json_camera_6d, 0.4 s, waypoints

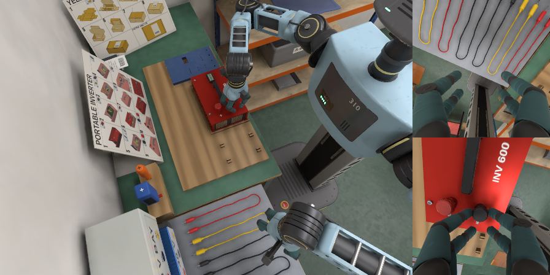R 109 -128 936, 6 43 90, 83 -53 20, 24, tips 18 -21 132, 19 19 131, -19 18 131, -19 -17 131. L 195 260 654, 6 43 90, -72 -60 34, 66, tips 18 41 131, 19 -41 131, -19 -41 131, -19 41 131. Base. Camera 896, -6 -43 -90
{"right": {"position": [0.109, -0.128, 0.936], "rotation": [-0.558, -0.732, 0.390, 0.827, -0.526, 0.196], "gripper": 0.024, "thumb": [0.018, -0.021, 0.132], "index": [0.019, 0.019, 0.131], "middle": [-0.019, 0.018, 0.131], "ring": [-0.019, -0.017, 0.131]}, "left": {"position": [0.195, 0.260, 0.654], "rotation": [-0.689, 0.671, -0.273, -0.722, -0.603, 0.340], "gripper": 0.066, "thumb": [0.018, 0.041, 0.131], "index": [0.019, -0.041, 0.131], "middle": [-0.019, -0.041, 0.131], "ring": [-0.019, 0.041, 0.131]}, "base": [0.000, 0.000, 0.000]}

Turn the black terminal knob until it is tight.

{"right": {"position": [0.109, -0.128, 0.936], "rotation": [-0.542, -0.742, 0.394, 0.838, -0.513, 0.187], "gripper": 0.005, "thumb": [0.018, 0.010, 0.115], "index": [0.019, -0.023, 0.104], "middle": [-0.019, -0.021, 0.107], "ring": [-0.019, 0.022, 0.105]}, "left": {"position": [0.195, 0.260, 0.654], "rotation": [-0.689, 0.671, -0.274, -0.722, -0.603, 0.339], "gripper": 0.066, "thumb": [0.018, 0.042, 0.131], "index": [0.019, -0.041, 0.131], "middle": [-0.019, -0.041, 0.131], "ring": [-0.019, 0.041, 0.131]}, "base": [0.000, 0.000, -0.001]}
